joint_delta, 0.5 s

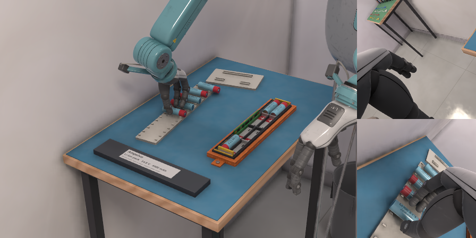R joints 25 51 -61 55 -122 83 -16, 226 -541 32, -3 -1 -100, -92 -40 3, 27, tips 15 26 124, 21 68 125, 4 68 125. L joints 5 6 -65 104 -28 -84 65, 282 -25 134, 0 0 -100, -100 0 0, 96, tips 15 12 123, 21 -106 124, 4 -106 125. Torso joints 489. Base. Camera 957 497 736, -50 -70 -51, -80 60 -3

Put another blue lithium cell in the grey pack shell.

R503486497474497490492501t500500500i500500501m500500500
